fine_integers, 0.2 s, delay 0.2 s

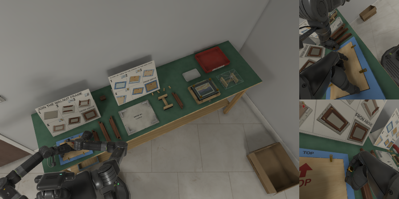R 428 -138 14, 0 0 -100, 81 -58 0, 0, tips 16 35 108, 19 52 108, 6 44 66, -10 42 58, -21 41 53. L 368 31 25, 0 0 -100, -6 100 0, 68, tips 16 10 122, 15 -102 124, 6 -44 74, -10 -40 66, -21 -39 60. Base. Camera -244 -359 1709, 41 -21 -89, -43 -90 1
42815,-13845,1366,-27940,-14346,-79,0,1645,3460,10809,1904,5235,10767,634,4402,6589,-988,4156,5834,-2122,4071,5309,36775,3074,2495,-933,31376,-21,6834,1558,1042,12249,1549,-10233,12436,614,-4351,7445,-993,-3997,6636,-2126,-3857,5971,0,0,0

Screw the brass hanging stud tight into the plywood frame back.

42687,-13991,1298,-27970,-14276,-3,0,2083,4646,10085,2034,4400,10504,634,4403,6768,-990,4164,6014,-2078,4074,5329,36666,3611,1041,-1174,31430,437,5293,1857,850,12291,1412,-9126,12645,661,-4381,7445,-1006,-4017,6654,-2093,-3854,5968,-3,-3,0
